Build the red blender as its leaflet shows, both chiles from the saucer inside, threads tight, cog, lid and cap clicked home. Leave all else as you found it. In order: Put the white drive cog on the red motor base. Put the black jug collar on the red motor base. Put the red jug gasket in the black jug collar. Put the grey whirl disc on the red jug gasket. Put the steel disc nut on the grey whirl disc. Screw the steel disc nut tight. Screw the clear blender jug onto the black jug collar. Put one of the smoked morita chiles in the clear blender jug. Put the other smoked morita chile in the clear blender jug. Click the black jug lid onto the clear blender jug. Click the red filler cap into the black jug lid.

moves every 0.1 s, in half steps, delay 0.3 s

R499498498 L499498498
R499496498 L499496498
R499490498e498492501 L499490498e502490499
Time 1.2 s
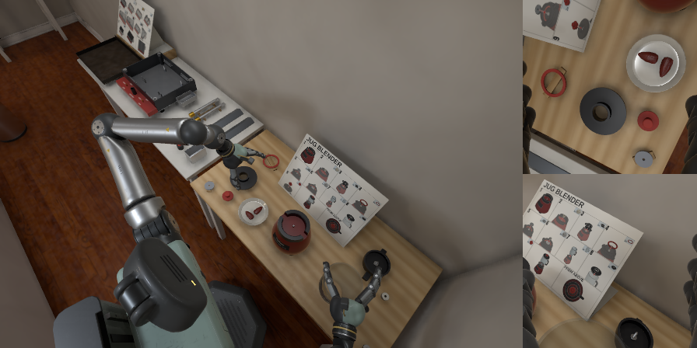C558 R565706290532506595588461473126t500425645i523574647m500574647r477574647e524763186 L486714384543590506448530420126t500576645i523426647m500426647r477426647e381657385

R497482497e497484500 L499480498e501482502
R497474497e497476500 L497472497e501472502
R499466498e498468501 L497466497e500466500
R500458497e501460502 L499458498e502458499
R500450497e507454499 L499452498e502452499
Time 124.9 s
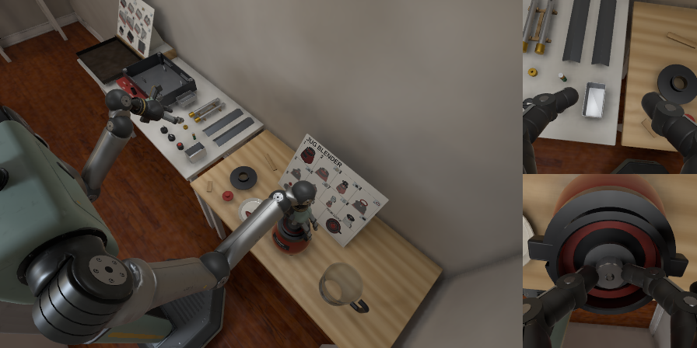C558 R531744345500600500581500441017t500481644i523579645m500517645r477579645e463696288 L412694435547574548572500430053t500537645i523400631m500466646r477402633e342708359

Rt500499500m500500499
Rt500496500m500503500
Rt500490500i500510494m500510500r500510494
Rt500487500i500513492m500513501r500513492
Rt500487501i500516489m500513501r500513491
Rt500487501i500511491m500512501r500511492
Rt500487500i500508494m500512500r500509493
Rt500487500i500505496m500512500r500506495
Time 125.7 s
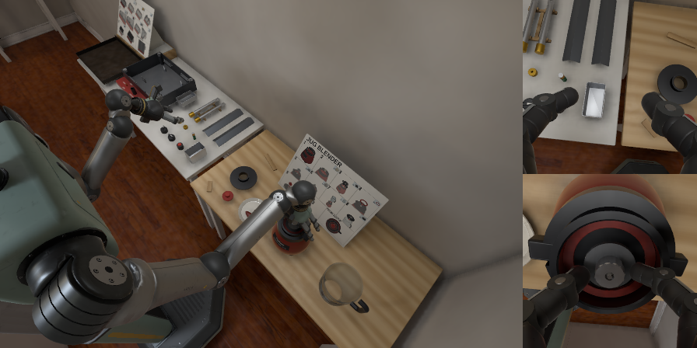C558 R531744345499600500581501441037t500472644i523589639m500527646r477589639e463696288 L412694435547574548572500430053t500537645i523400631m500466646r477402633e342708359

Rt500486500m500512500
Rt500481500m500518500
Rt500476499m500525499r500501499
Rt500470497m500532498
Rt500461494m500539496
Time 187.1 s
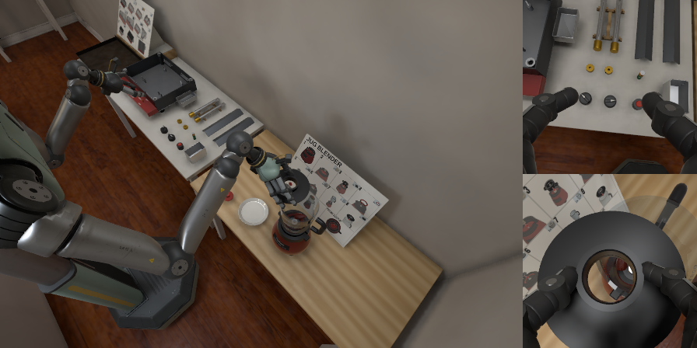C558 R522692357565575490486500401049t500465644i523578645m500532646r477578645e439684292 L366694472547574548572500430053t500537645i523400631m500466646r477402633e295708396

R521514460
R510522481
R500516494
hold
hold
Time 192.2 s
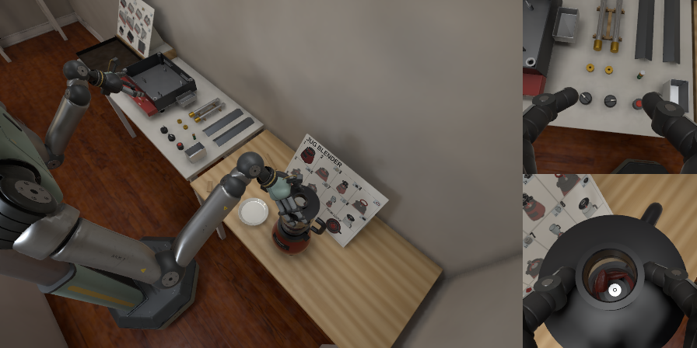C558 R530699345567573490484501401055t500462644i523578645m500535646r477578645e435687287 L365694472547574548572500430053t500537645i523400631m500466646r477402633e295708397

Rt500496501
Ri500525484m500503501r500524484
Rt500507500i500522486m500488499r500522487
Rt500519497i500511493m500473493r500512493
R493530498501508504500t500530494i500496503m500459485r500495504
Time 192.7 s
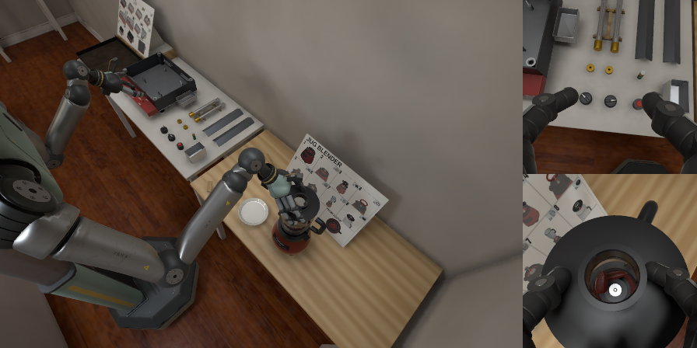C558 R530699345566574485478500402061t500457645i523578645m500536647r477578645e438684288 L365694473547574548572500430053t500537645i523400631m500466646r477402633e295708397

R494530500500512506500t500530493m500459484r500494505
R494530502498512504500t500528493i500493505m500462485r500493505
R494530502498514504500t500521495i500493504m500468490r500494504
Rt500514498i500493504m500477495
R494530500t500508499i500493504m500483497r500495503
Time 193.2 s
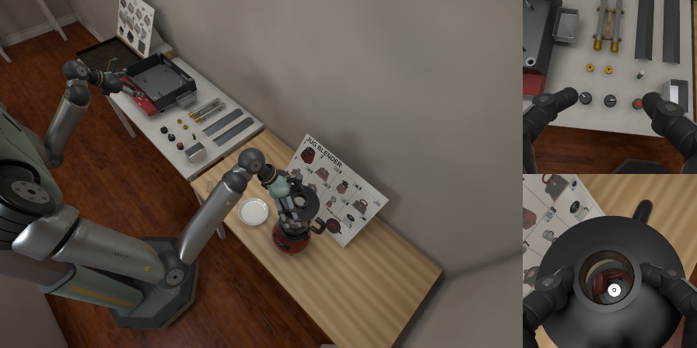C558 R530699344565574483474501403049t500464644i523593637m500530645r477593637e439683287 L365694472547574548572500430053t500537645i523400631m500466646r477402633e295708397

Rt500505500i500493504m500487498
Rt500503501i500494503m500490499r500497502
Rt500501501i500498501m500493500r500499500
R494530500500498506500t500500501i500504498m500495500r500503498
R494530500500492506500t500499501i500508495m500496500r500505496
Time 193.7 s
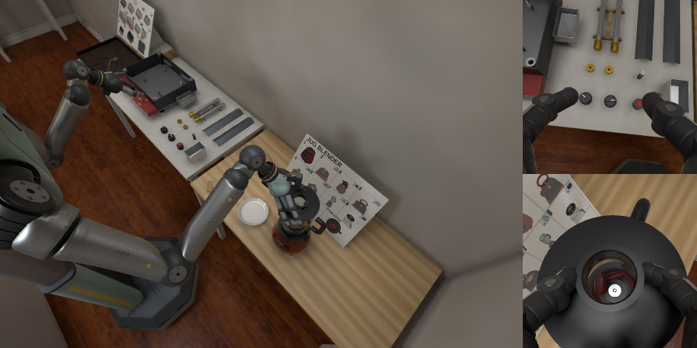C558 R530699345565573480470501405049t500465644i523584642m500532646r477586641e440681288 L365694472547574548572500430053t500537645i523400631m500466646r477402633e295708397

R496524498500488503500i500510494r500507496
R496524498498488504500i500510494m500496500r500507495
R496524498498492504500t500499500i500508495r500506496
Ri500506496r500505496
Ri500505496m500497501r500505496
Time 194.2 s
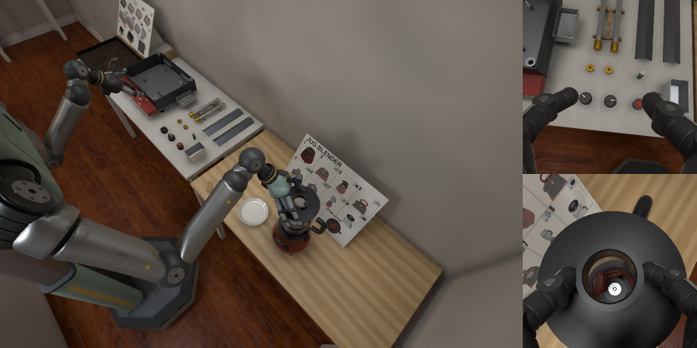C558 R530700345566574484475501403051t500464644i523587640m500533646r477589639e438684287 L366694472547574548572500430053t500537645i523400631m500466646r477402633e295708397

Rr500504497
R496524501498496504500i500503498m500498501
R496526501498490504500i500502498r500502498
R496528498498486504500
R496530498498484504500i500501499
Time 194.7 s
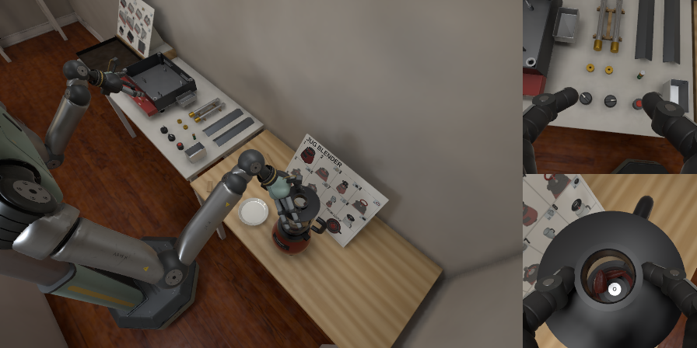C558 R530700345566574485477501403052t500463644i523597633m500533646r477598633e437685287 L365694472547574548572500430053t500537645i523400631m500466646r477402633e295708397

R499532498498484504500r500501499
R499532498r500501499
R499532498497494505500
hold
hold
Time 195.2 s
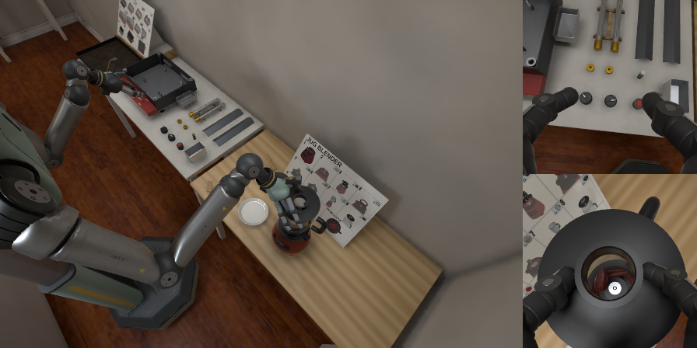C558 R529700345567574492486501401053t500463644i523600631m500533645r477599632e433688288 L365694472547574548572499430053t500537645i523400631m500466646r477402633e295708397

R500534500
R500538500
R500540500
R499542498
hold
hold
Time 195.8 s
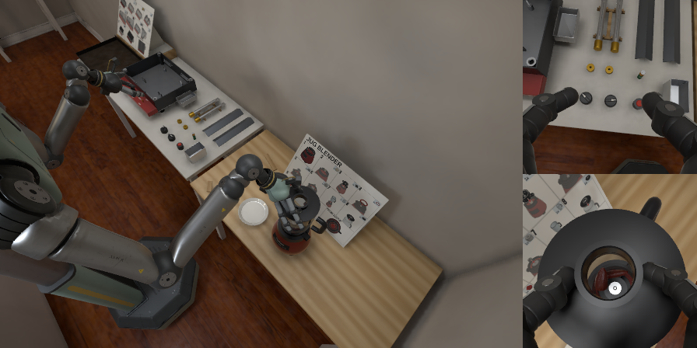C558 R529700345568573492487502401053t500463644i523600631m500533645r477600631e433688288 L365694472547574548572499430053t500537645i523400631m500466646r477402633e295708397

R500532500
R499524498
R497514500
R497506500498496504500
R497500500
R496496498t500500501
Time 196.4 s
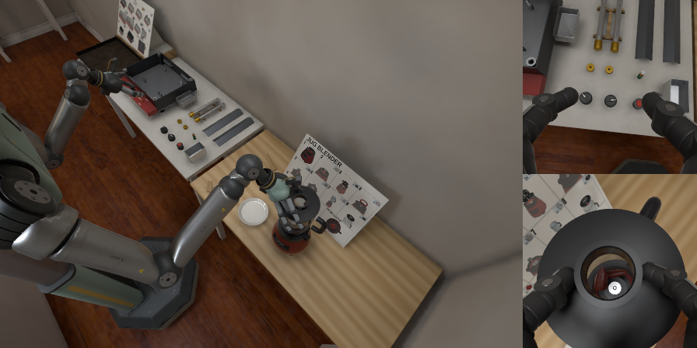C558 R529700345567574492487501401053t500462644i523600631m500533645r477600631e433689288 L365694472547574548572499430053t500537645i523400631m500466646r477402633e295708397

hold
hold
Rt500503500m500493499
Rt500511498i500498502m500481495r500498502
Rt500522495i500494505m500467489r500496503
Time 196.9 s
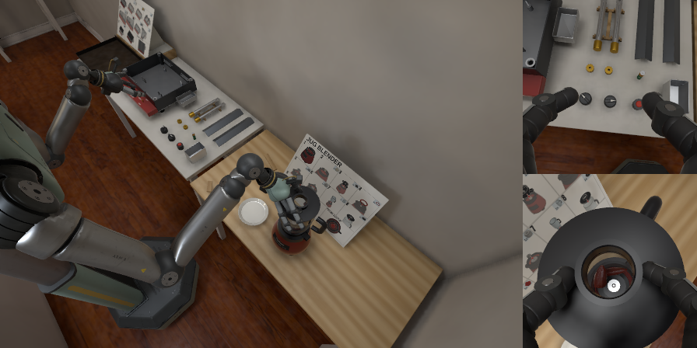C558 R529700345566575493488500401053t500462645i523600631m500533647r477600631e432689288 L366694472547574548572500430053t500537645i523400631m500466646r477402633e295708397

Rt500528492m500459483r500494505
Rt500526493i500494505m500462485r500494505
Rt500524493i500493505m500464486r500493505
Rt500522494i500493504m500466488r500493504
R498496501t500521495i500496503m500468489r500493504
R498494501t500520495i500495503m500469489r500493504
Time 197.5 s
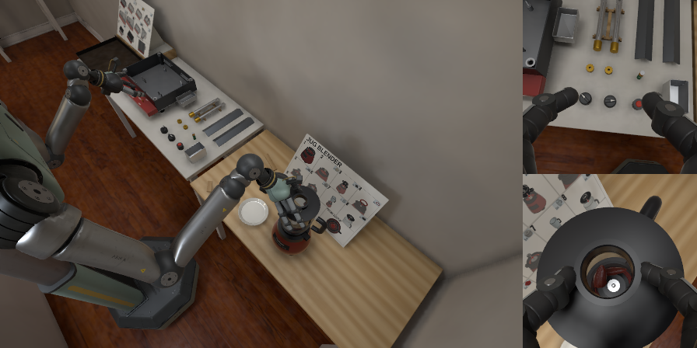C558 R529700345566575493489500401049t500464645i523595635m500531646r477596635e432689288 L366694472547574548572500430053t500537645i523400631m500466646r477402633e295708397

R497492500t500519496i500495503m500470490r500493504
R497498500i500498501r500493503
Ri500498501r500494503
Ri500498501m500471491r500496502
hold
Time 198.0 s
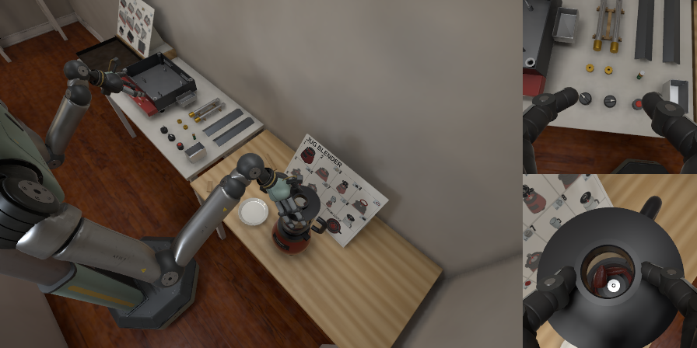C558 R529699345566575493489500401049t500464645i523586642m500531646r477584642e432689288 L366694472547574548572500430053t500537645i523400631m500466646r477402633e295708397

hold
Ri500498501
hold
R497496500
R497494500
R497492500
R497490500
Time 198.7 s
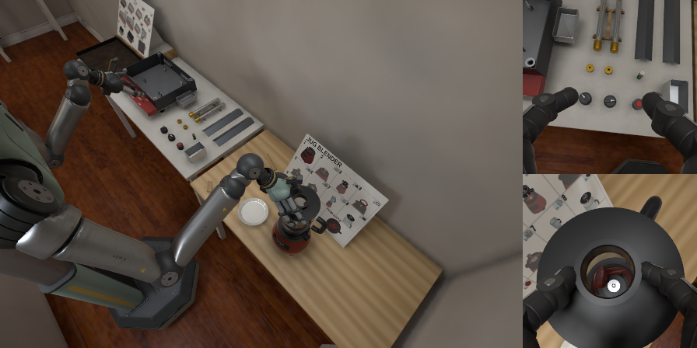C558 R529700345566575493489500401049t500464645i523582644m500531646r477578645e432689288 L366694472547574548572500430053t500537645i523400631m500466646r477402633e295708397

hold
R494488500
hold
hold
hold
Rt500518496i500499500m500472491
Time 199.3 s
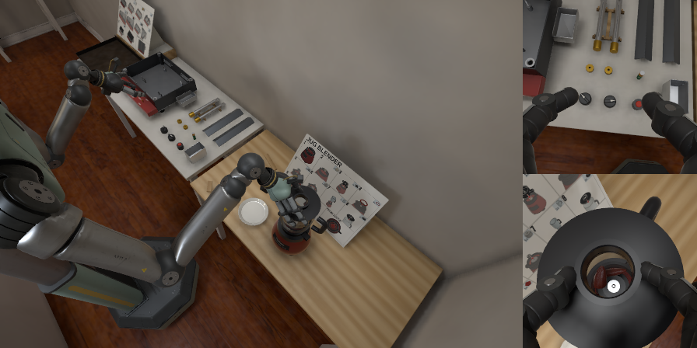C558 R529699345566575493489500401049t500464645i523582644m500531646r477578645e432689289 L366694472547574548572500430053t500537645i523400631m500466646r477402633e295708397

Rt500521495m500467488
R496496501t500527492i500499500m500459482
R496498501t500528491i500497501m500458481
R494498500t500529491
R494498500500502500500
R494496500500504500500m500458481
R496496501502506499500
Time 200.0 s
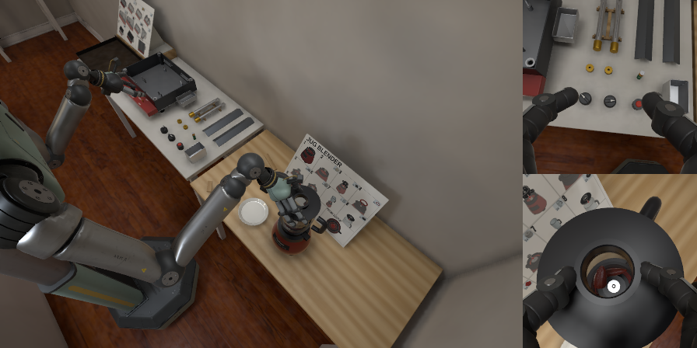C558 R529699345566575493489500401048t500464645i523579644m500531646r477578645e432689288 L366694472547574548572500430053t500537645i523400631m500466646r477402633e295708397

R497496500502506499500
R496496501500508500500
R496496501500508500500
R496496501500508500500
R497496500500508500500
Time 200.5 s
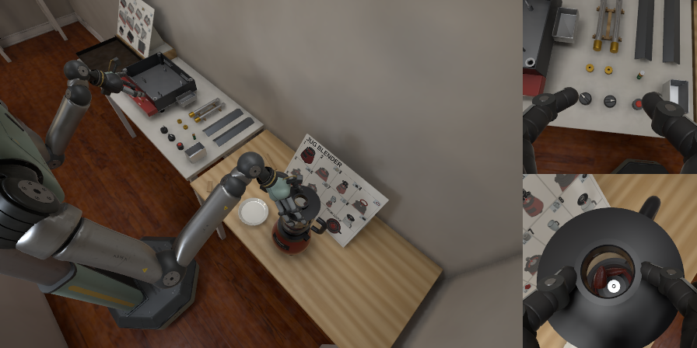C558 R529699345565575490484500401048t500464645i523578645m500531646r477578645e434688288 L366694472547574548572500430053t500537645i523400631m500466646r477402633e295708396

R497496500502510499500
R496496501502510499500
R496496501500510500500
R497496500500510500500
R497496500500510500500
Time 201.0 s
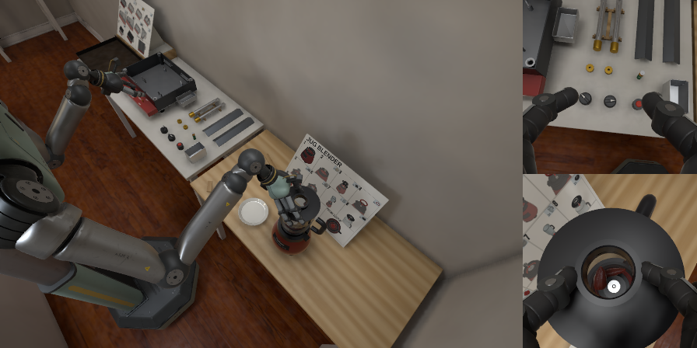C558 R529699345565575485478500403048t500465644i523578645m500531647r477578645e437685287 L366694472547574548572500430053t500537645i523400631m500466646r477402633e295708396

R496496501502510499500
Rt500526493m500456480
R497496500500506500500
R497496500500508500500
hold
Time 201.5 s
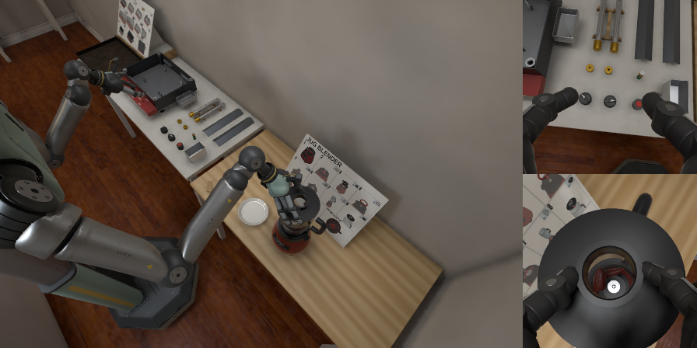C558 R529699345564574482472500404048t500466644i523578645m500532647r477578645e439683287 L366694472547574548572500430053t500537645i523400631m500466646r477402633e295708397

R497496500503506500500
R497496500503506500500
R497496500500508500500
hold
hold
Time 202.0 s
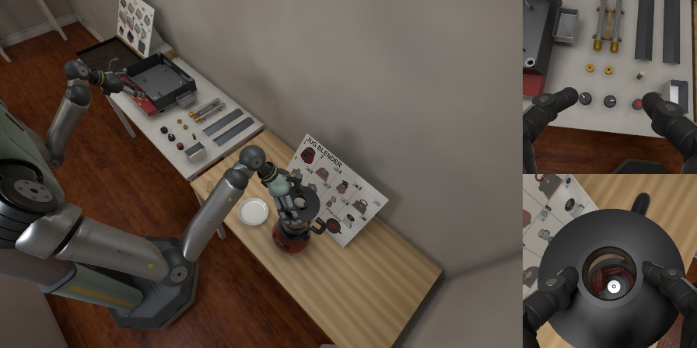C558 R529699345563575481470500404048t500466644i523578645m500532647r477578645e440682288 L366694472547574548572500430053t500537645i523400631m500466646r477402633e295708396

R496496501502508499500
hold
R497496500500510500500
R497496500500512500500
hold
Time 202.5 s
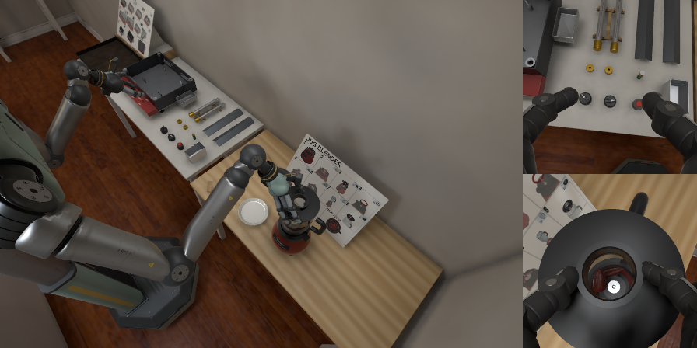C558 R529699345563575479468500405048t500466644i523578645m500532647r477578645e441681288 L366694472547574548572500430053t500537645i523400631m500466646r477402633e295708396

hold
hold
R496496501503508500500m500456479
R496496501503510500500
R496496501500512500500
R496496501500512500500
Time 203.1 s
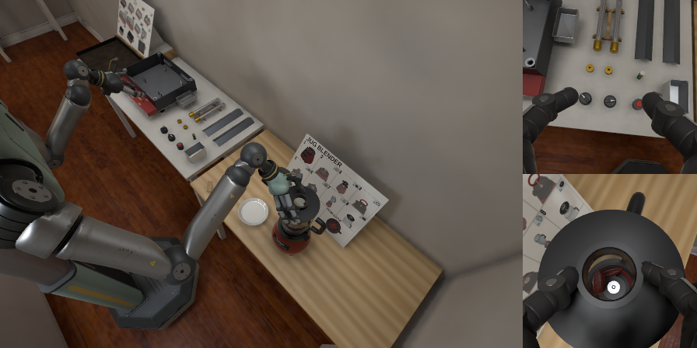C558 R529699345562574476465500406048t500466644i523578645m500532647r477578645e442680288 L366694472547574548572500430053t500537645i523400631m500466646r477402633e295708396

hold
hold
R499498498500502500500t500513498m500476493
R500500497500500500500t500501500m500500501
R499506498t500499500m500501500
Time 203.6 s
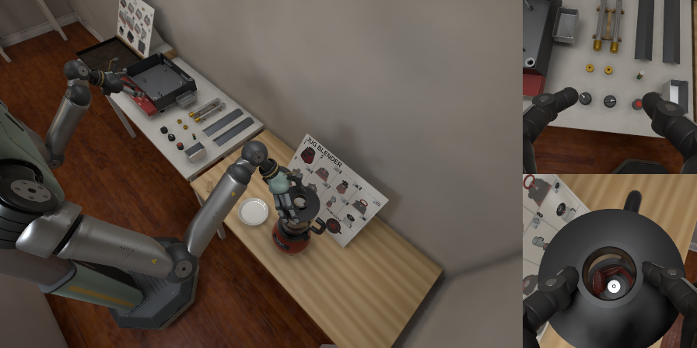C558 R529699345561575474461500408048t500466644i523578645m500532647r477578645e443679289 L366694472547574548572500430053t500537645i523400631m500466646r477402633e295708396

R499512498500502500500
R499520498t500499500
R499526498t500499500m500501500
R499532498t500496500m500503501
R499538498t500495500m500504501
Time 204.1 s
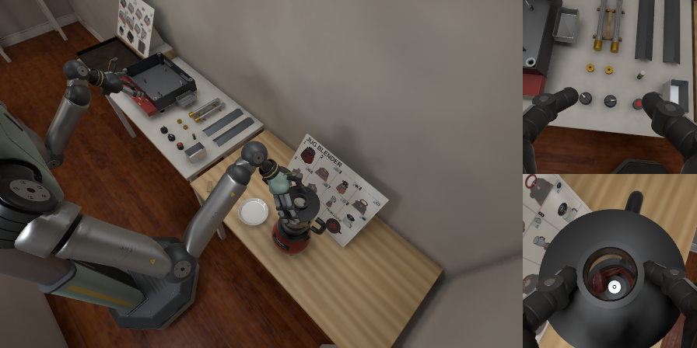C558 R529699345562575475462500408052t500464644i523578645m500534647r477578645e443679289 L366694472547574548572500430053t500537645i523400631m500466646r477402633e295708396

R499544498
R499550498t500494501m500505502
R497554497
R497558497t500493501m500505503
Rt500492501m500506503
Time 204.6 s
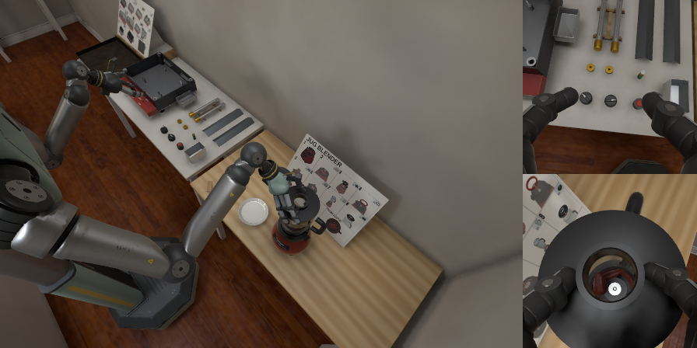C558 R529700345563573475462501408053t500464643i523578645m500535645r477578645e443679289 L365694472547574548572499430053t500537645i523400631m500466646r477402633e295708396

Rm500507504
Rt500492502
Rt500491502m500508504
R499556498m500509504
R499542498t500486501i500511494m500516503r500511494
R500528500t500480501i500514492m500521502r500517491
R500514500t500478501i500514492m500524502r500516490
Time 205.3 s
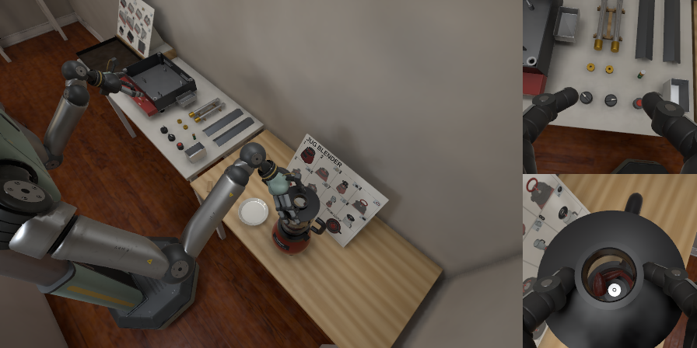C558 R529700345564573474462501408053t500463643i523578645m500534646r477578645e443679289 L364694472547574548572499430053t500537645i523400631m500466646r477402633e295708396

R497502497t500481500i500512492m500525501r500513491
R496494493503494503500i500510493m500523499r500509493
R495488491501486502500t500498500i500509493m500510499r500507494
R493488492501482502500t500510501m500495499
R495492497502482499500t500511500m500491499r500501499
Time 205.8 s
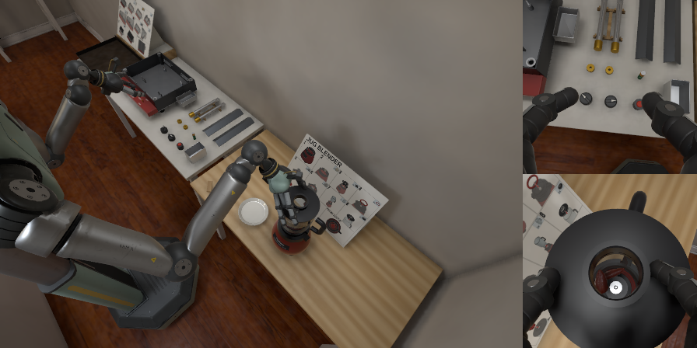C558 R530699346562574474462499408083t500445645i523594636m500545648r477596635e444679290 L366694473547575548572500430053t500537645i523400631m500466646r477402633e295708397

R496498501502490499500t500508500m500490499
Rt500501500m500497500
R498500501t500498500m500496500
Rt500499500
Rt500503500
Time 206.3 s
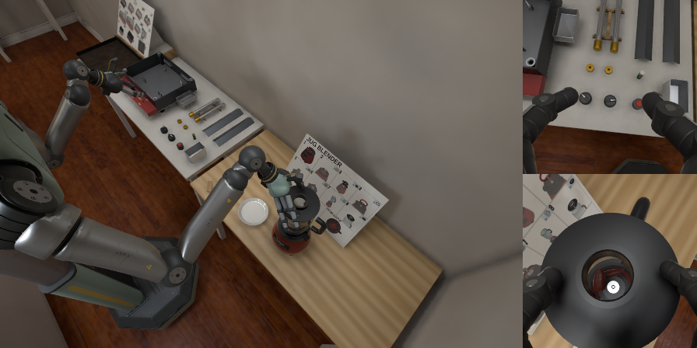C558 R529698345564575483474500403081t500450645i523603629m500549646r477601631e439683288 L366694472547574548572500430053t500537645i523400631m500466646r477402633e295708397

Rt500502500m500498500
R496498501500498500500t500508500i500498501m500488500r500500499
R494498505t500502500i500500499m500500501r500502498 B501500498
R494498511t500504500i500499500m500497500r500502498 B501499497
R493498514500498500500t500500499i500502499m500505500r500504496 B502499495
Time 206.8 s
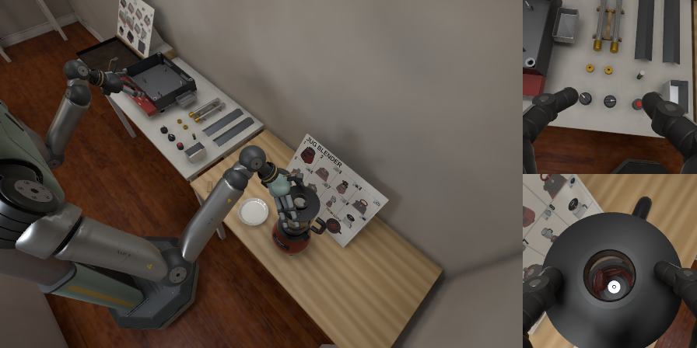C558 R529698345564575483474500403077t500450645i523603629m500545646r477601631e439683288 L366694472547574548572500430053t500537645i523400631m500466646r477402633e295708397

R490500516i500501500 B503498493
R486500520500496500500t500499500m500504500 B504498491
R485498526500496500500 B504497490
R484498530500494500500 B505497489
R484498533500494500500 B506497487
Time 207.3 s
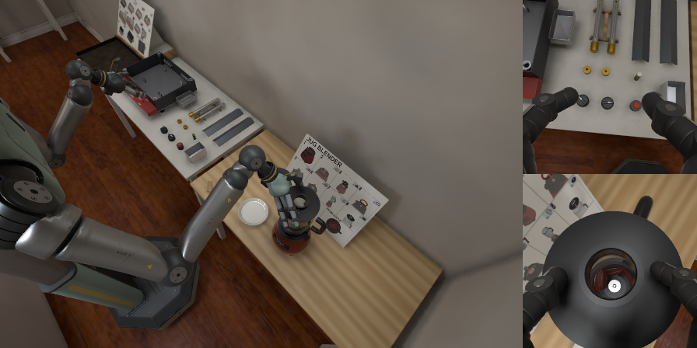C558 R529698345564575483474500403070t500454645i523603629m500542647r477599632e439683288 L368694472547574547571500429053t500537645i523400631m500466646r477402633e297708397

R481500536500494500500 B506497485
R477498541500494500500 B506496484
R476498545500494500500 B507496483
R476498545500492500500 B508496482
R474500549500492500500 B509495480
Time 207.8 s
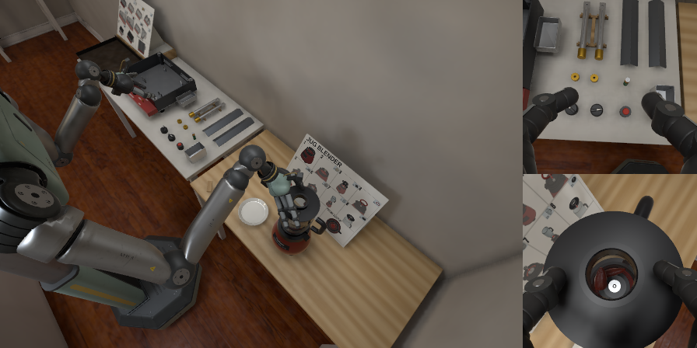C558 R529698345564575483475500403074t500453645i523602629m500545647r477599632e441683286 L379694471550574545567500426053t500537645i523400631m500466646r477402633e303708399

R472500553500492500500 B509495480
R474498555500492500500 B509494479
R471498555501490502500 B509494478
R469498556503490500500 B509494477
R469500559502490499500 B510495476
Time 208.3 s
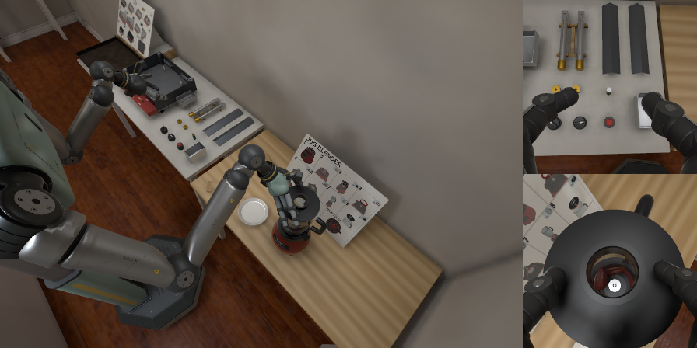C558 R529698346564575483474499403074t500453645i523602629m500545647r477599632e445682284 L393694468553574541562500421053t500537645i523400631m500466646r477402633e313708402

R467498563500490500500 B510494476
R467498563500490500500 B510494476
R467500563500490500500 B510494476
R469498559500490500500 B510494475
R469498562501490502500 B510494475
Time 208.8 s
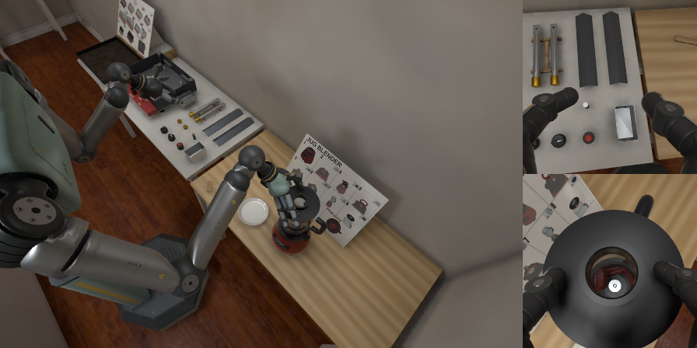C558 R529698346564575483475500403074t500453645i523602629m500545647r477599632e448681282 L411694462556574536555500416053t500537645i523400631m500466646r477402633e325708404

R469498559501490502500 B510494476
R466498561500490500500 B511494476
R468498560500490500500 B510494477
R472498559500490500500e498504534 B510495477
R471500555500492500500 B509495477
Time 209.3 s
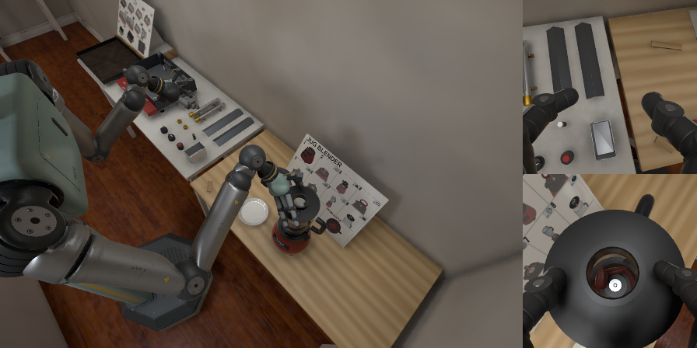C558 R529698346564575483475500403074t500453645i523602629m500545647r477599632e451681280 L429694455559574531547500412053t500537645i523400631m500466646r477402633e338708405

R471498552502492499500 B509495478
R472498551500492500500 B509494480
R472498551500490500500 B509495480
R478500545501492502500 B507495482
R477498544501494502500 B507496483
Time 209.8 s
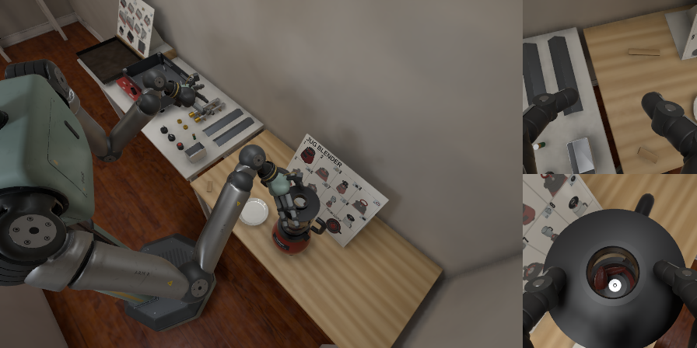C558 R529698346564575483474500403074t500453645i523602629m500545647r477599632e453680278 L445694447562574526539500408053t500537645i523400631m500466646r477402633e350708404

R477496541500494500500 B507496484
R479498537502494499500 B506497485
R484498533502494499500 B505497487
R482498529500494500500 B505497488
R484498524 B505497490
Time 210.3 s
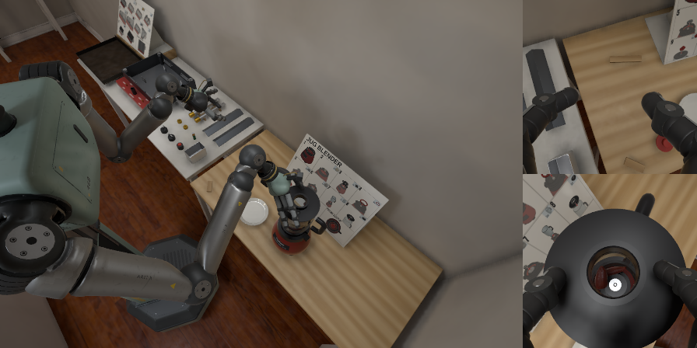C558 R529698346564575483474500403074t500453645i523602629m500545647r477599632e455680277 L458694439563574521532500405053t500537645i523400631m500466646r477402633e360708403

R489500520500496500500 B504498491
R492498515 L499498498 B503498493
R491498514500498500500 B502499494
R492496509 B502499496
R495498504
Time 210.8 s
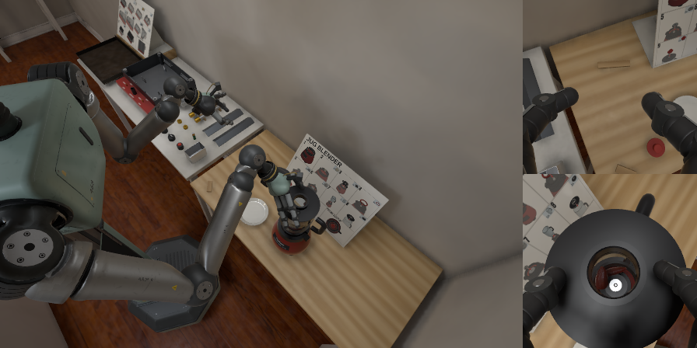C558 R529698346564575483475500403074t500453645i523602629m500545647r477599632e456680276 L465694434564574519528500404053t500537645i523400631m500466646r477402633e366708402

hold
hold
hold
R499496498t500501500m500499500r500504497 L505496493t500497500i500497498m500503500
R497488497t500505500m500493500r500503497 L514500485501500502500t500495500m500505500
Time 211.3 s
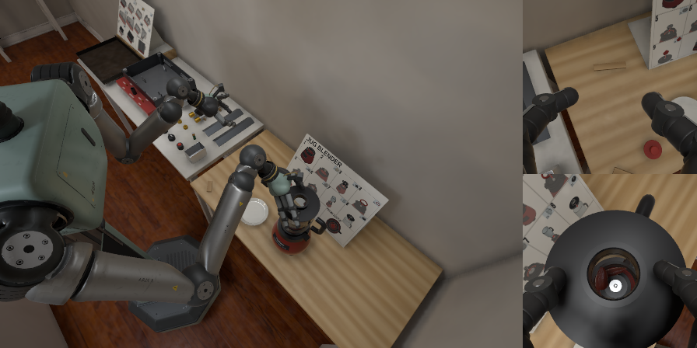C558 R530698346564575483474500403074t500453645i523602629m500545647r477599632e457679276 L467694433564574518527500404053t500537645i523400631m500466646r477402633e368708402

R497468497t500501500m500499500r500503497 L516534473508502506500
R491448492502498499500t500504500m500495500r500501499 L514574464512504511500i500499499m500504500
R469448474502490496500t500501500m500502500r500501499 L507592457515506514500t500490498i500503503m500515497r500497498
R447464448503484492500t500501500 L501592449515508514500t500499500i500499500m500501500r500495496
R435496432505480490500t500499500 L492590446513508512500t500500501
R431524424506476489500 L488590444511508512500t500502501
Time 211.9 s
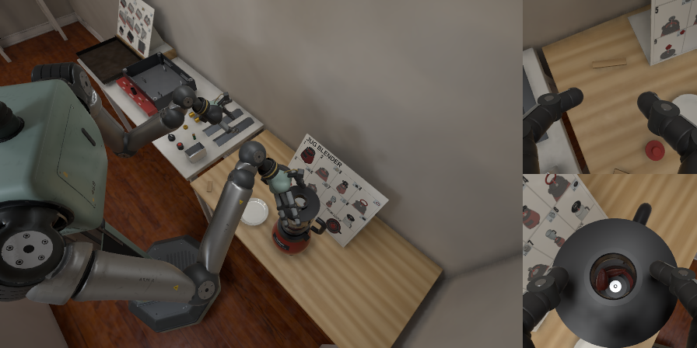C558 R529692345564575484475500403068t500455645i523602629m500541647r477602630e458678276 L471702428561577521526506404045t500533645i523398629m500470646r477402633e363706410

R433544426504474489500 L485588444507508508500
R437552428501474489500 L480588441501508504500
R441554432499476493500 L474586440494510500500
R440558431496476495500 L469588440488512495500e417536408
R446558433496478498500 L464582441485512492500e404526406
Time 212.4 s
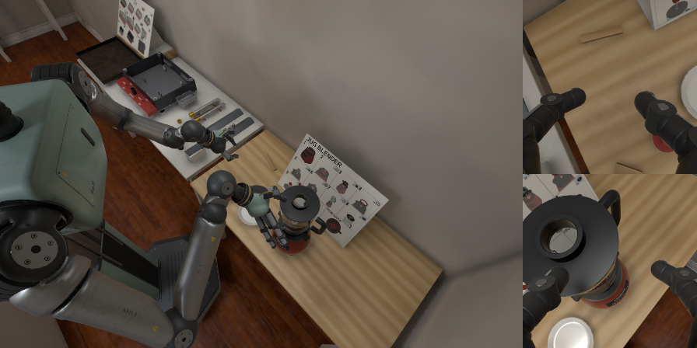C558 R513693329573569500495506400069t500456645i523602629m500543647r477602629e445684248 L469728415553580527518520404041t500530645i523398630m500472646r477399630e359696436

R453560434494480500500 L463580445482512489500e417508429
R462562448494484500500e395508456 L465574454484512488500
R476560460496488501500e429490461 L470566463485510489500
R488554474497492503500e458488473 L480556475488506492500
R494546484498494501500e480490483 L487546485493504495500
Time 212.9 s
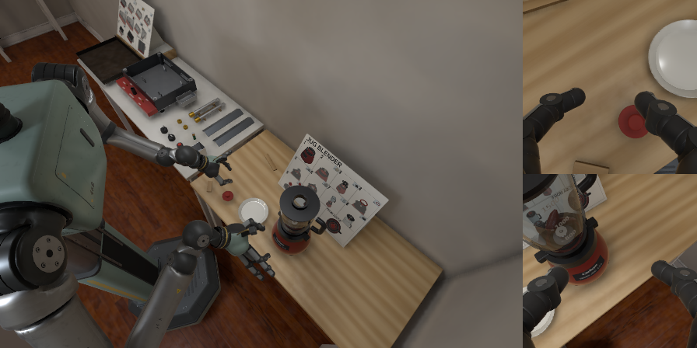C558 R500707312574566513515503401070t500456645i523602629m500543647r477602629e417686223 L462749400558580515510511401041t500530645i523398630m500471646r477398630e342700420

R498526494 L492526494496502498500
hold
hold
hold
R497498500 L497520500
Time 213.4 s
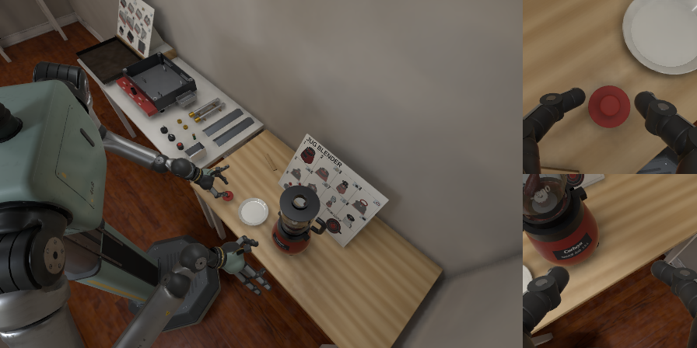C558 R496722304572567518524500403070t500456645i523602629m500543647r477602629e406683217 L457764392564577503504500400041t500530645i523398630m500471646r477398630e336699417

L499542498502500499500
L499552498
L497548500
L497540500
L499528498
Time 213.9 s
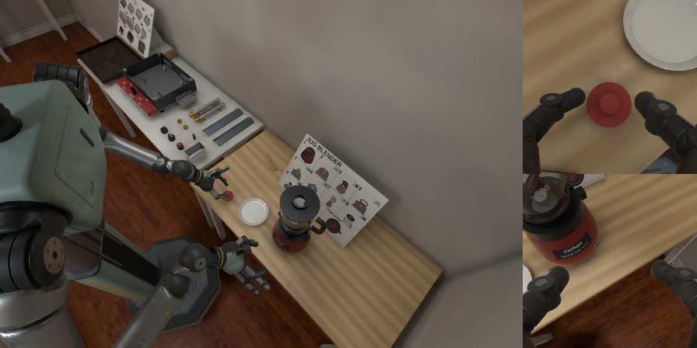C558 R495722304572567518524500403070t500456645i523602629m500543647r477602629e406683217 L456769392564576503504500400041t500530645i523398630m500471646r477398630e336700416

L500514500
hold
hold
L496498501
Lt500498500m500501500
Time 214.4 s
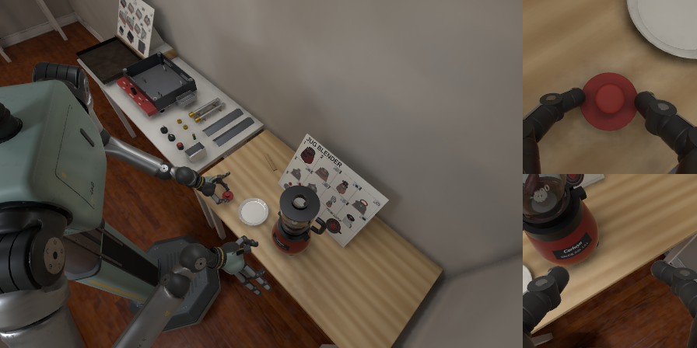C558 R495722304572567518524500403070t500456645i523602629m500543647r477602629e406683217 L456778392565576503504500400041t500530645i523398630m500471646r477398630e338701413

Lt500494500m500505500
Lt500491500m500508500
Lt500489500m500511500
Lm500498500
Lt500490497i500501500m500515495r500501500
